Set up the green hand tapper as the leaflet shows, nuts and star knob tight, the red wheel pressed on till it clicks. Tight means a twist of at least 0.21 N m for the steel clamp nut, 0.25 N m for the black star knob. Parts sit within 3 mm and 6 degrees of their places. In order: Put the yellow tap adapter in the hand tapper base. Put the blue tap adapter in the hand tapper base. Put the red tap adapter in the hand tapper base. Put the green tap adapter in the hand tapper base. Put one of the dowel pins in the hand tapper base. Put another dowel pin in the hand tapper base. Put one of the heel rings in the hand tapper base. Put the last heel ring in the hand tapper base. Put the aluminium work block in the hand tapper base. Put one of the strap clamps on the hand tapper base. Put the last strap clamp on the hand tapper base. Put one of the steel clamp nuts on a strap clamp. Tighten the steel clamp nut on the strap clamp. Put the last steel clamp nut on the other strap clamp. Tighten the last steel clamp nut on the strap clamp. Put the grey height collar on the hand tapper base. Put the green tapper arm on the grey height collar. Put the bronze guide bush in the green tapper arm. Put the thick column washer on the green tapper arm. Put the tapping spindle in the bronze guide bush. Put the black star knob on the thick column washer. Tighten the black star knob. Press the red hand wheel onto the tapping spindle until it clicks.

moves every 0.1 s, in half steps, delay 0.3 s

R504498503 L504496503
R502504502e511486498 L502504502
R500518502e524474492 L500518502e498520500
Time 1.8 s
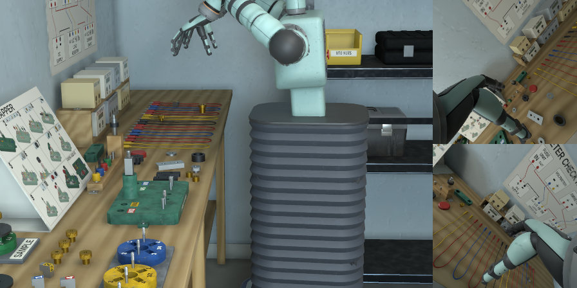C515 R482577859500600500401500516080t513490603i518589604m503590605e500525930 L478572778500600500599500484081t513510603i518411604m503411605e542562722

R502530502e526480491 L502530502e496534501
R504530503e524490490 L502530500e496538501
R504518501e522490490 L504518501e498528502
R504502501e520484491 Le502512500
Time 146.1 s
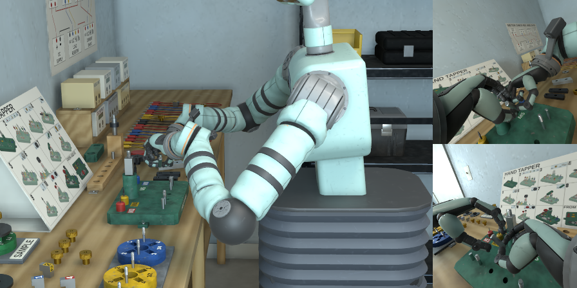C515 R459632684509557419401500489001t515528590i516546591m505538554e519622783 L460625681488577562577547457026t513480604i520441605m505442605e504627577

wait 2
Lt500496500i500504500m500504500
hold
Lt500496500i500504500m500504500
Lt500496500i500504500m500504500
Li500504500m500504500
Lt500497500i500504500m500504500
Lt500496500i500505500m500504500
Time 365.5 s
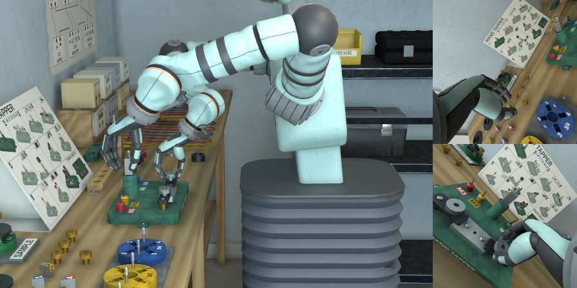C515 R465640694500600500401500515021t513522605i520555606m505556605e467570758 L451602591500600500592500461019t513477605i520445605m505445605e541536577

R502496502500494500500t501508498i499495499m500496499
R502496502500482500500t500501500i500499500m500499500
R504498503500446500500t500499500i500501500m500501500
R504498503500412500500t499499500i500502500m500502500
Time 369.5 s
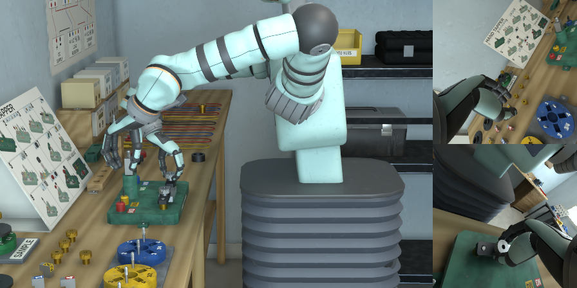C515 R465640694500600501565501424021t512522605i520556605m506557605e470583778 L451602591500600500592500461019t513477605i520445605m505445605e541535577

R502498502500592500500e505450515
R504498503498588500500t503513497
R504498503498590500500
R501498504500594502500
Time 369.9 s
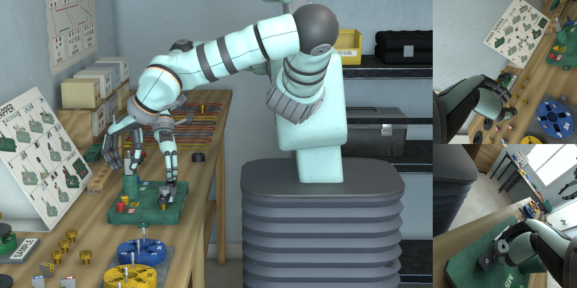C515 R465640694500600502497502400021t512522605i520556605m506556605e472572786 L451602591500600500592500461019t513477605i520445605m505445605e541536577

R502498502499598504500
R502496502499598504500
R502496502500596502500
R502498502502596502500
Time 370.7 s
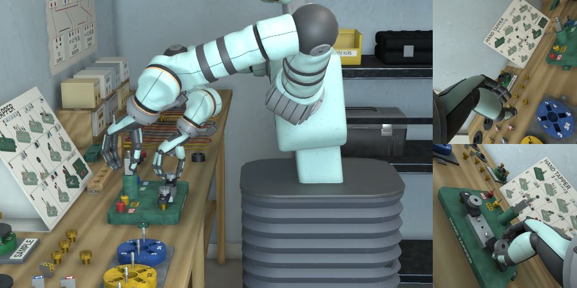C515 R465640694501600499400501492021t515523605i520557606m506557605e467574765 L450602591500600500592500461019t513477605i520445605m505445605e541535577

R501496504t500510497i499494498m499493498
Rt500509497i499495498m499494498
Rt500508498i499496499m500496499
R502496502500494502500t500503500i500499500m500499500
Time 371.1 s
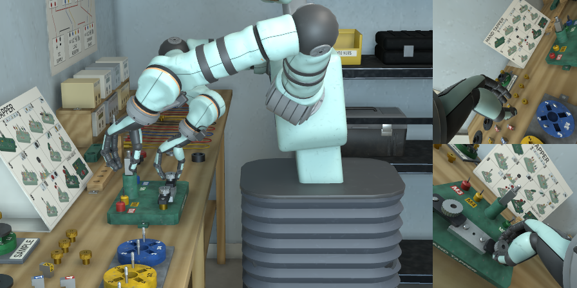C515 R465640694500600500401500516021t514522605i520556605m505556605e467570757 L451602591500600500592500461019t513477605i520445605m505445605e541535577

R502496502500482502500t500501500i500501500m501501500
R504498503500446500500t500499500i500501500m500502500
R502498502500410498500t500499500i500502500m500503500
R501498504500396500500t499498500i500503500m500503500
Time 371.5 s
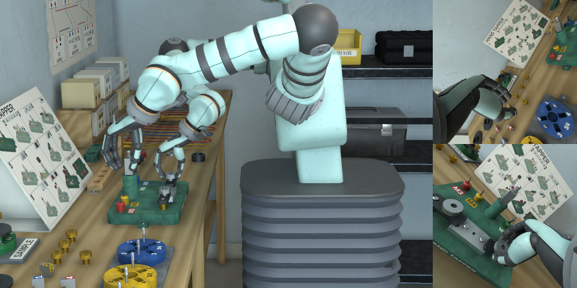C515 R465640694499600500401499510023t514521605i521557605m505556606e467571759 L451602591500600500592500461019t513477605i520445605m505445605e541535577

R501498504500394500500t499495500i500505500m500505500
R502498502500392500500m500503500
R502496500498392500500t499497500
R502496500498400500500e509452526
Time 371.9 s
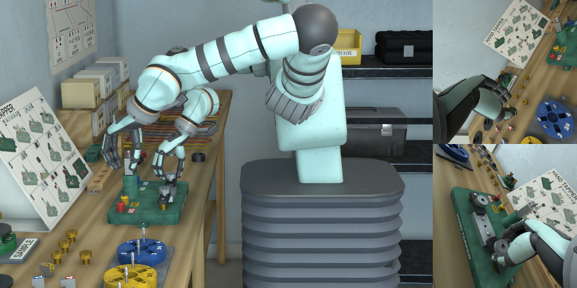C515 R465640695500600502419501441029t514519605i521560605m505560606e470579780 L450602591500600500592500461019t513477605i520445605m505445605e541535577

R502496500496410499500
R498494500498414498500e497488493
R496494501498410500500e497546493
R500496500498404498500
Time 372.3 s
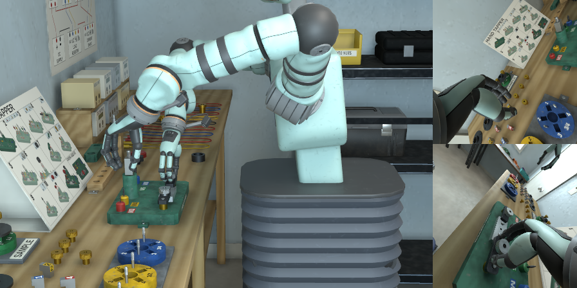C515 R466640695499600502483502401034t513516605i521562605m505562606e472571786 L451602591500600500592500461019t513477605i520445605m505445605e541535577

R504496501498400498500
R504496501498396498500
R502496500500392498500
R502496498502392500500
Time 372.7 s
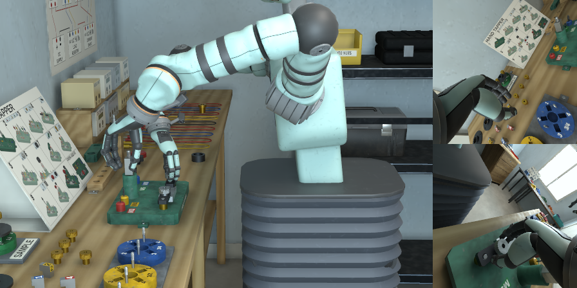C515 R465640695499600501552501415034t513516605i521562605m505562606e471581781 L450602591500600500592500461019t513477605i520445605m505445605e541535577

R504498499502394500500
R502498500502408500500
R502496502502448500500
R502496502502484500500
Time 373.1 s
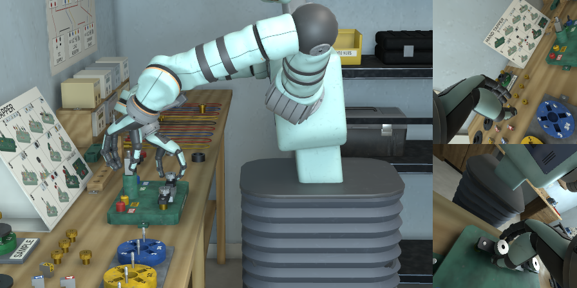C515 R465640694500600500598500481034t513516605i521562605m505562606e468584762 L450602591500600500592500461019t513477605i520445605m505445605e541535577

hold
hold
Rt500506499i499496500m500495499
Rt500507499i499495500m500494499
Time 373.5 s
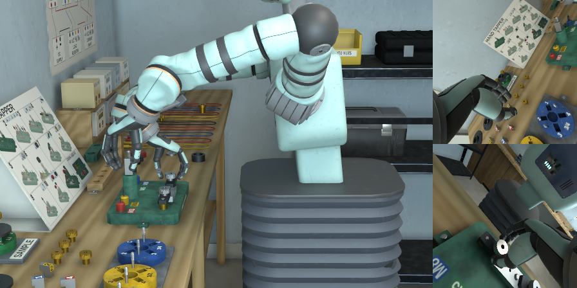C515 R465640694500600500600500504034t513516605i521562605m505562606e467583756 L451602591500600500592500461019t513477605i520445605m505445605e541535577

Ri500495500m500494500
Rt500504500i500495500m500495500
Rt500498500i500495500m501500500
Rt500499500i500499500m500499499
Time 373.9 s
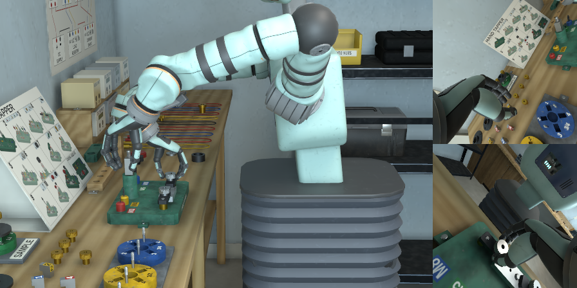C515 R465640694500600501600500504024t513521604i520558605m505557605e467583756 L451602591500600500592500461019t513477605i520445605m505445605e541535577

Rt500505499i500498499m500497499
R502498502t500509498i499496498m499495498
R502498502500512502500t500507499i499497499m500496499
R502498502500554502500t501507498i499496499m500495498e502502545
R504498503500592500500
R501498504498606500500t501509498
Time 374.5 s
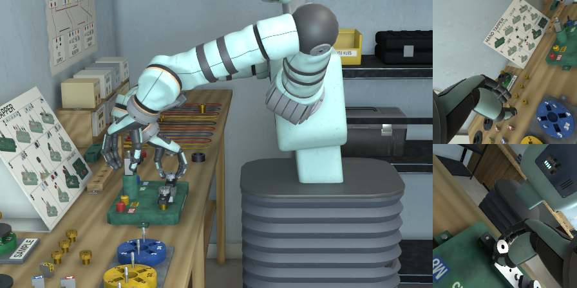C515 R465640694500600501600500502022t513522604i520556605m505556605e467583757 L451602591500600500592500461019t513477605i520445605m505445605e541535577

R501498504498610502500t501510498i499495499m500495499e518496589
R502498502498610502500t502511498m499494498
R502498502498606502500t502510498
R502498502498600500500
